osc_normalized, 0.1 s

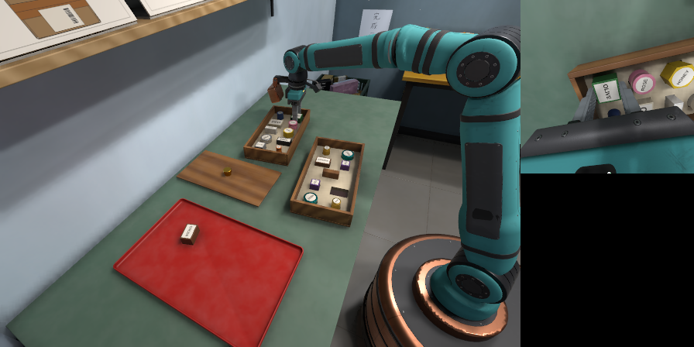R 658 -479 44, 0 0 -100, 17 99 0, 41. Base. Camera 574 490 584, 20 -72 -66, -98 -20 -7

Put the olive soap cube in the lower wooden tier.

[0.000, 0.000, -0.007, 0.001, 0.001, -0.007, 0.44, 0.000, 0.000, 0.000]
